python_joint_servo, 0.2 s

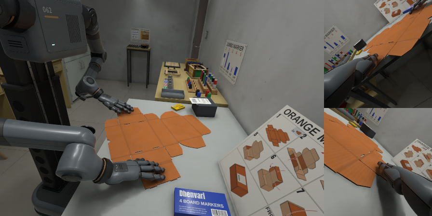R joints -3 44 -21 99 61 -34 -28, 520 -281 769, 17 11 -98, 79 58 20, 30, tips 58 103 74, 33 143 96, 6 155 99, -22 144 97. L joints -13 44 -76 117 -52 -76 103, 257 97 769, 17 3 -99, -97 -19 -17, 31, tips 58 -103 74, 34 -145 94, 6 -157 96, -22 -146 94. Torso joints 715. Base. Camera 651 -603 1249, -15 87 -47, 97 21 8
right.servo_j([-0.052, 0.773, -0.362, 1.722, 1.064, -0.586, -0.493])
right.gripper.move(0.030)
right.move_thumb(0.058, 0.103, 0.074)
right.move_index(0.033, 0.143, 0.096)
right.move_middle(0.006, 0.155, 0.099)
right.move_ring(-0.022, 0.144, 0.097)
left.servo_j([-0.236, 0.763, -1.325, 2.042, -0.903, -1.320, 1.789])
left.gripper.move(0.031)
left.move_thumb(0.058, -0.103, 0.074)
left.move_index(0.034, -0.145, 0.094)
left.move_middle(0.006, -0.157, 0.096)
left.move_ring(-0.022, -0.146, 0.094)
torso.move(0.715)
base.move(0.000, 0.000, 0.000)

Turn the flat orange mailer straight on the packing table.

right.servo_j([-0.031, 0.766, -0.376, 1.700, 1.051, -0.610, -0.478])
right.gripper.move(0.028)
right.move_index(0.033, 0.143, 0.097)
right.move_middle(0.006, 0.153, 0.102)
right.move_ring(-0.022, 0.146, 0.096)
left.servo_j([-0.232, 0.764, -1.316, 2.047, -0.860, -1.309, 1.772])
left.gripper.move(0.028)
left.move_index(0.034, -0.143, 0.097)
left.move_middle(0.006, -0.152, 0.102)
left.move_ring(-0.022, -0.144, 0.098)
torso.move(0.714)
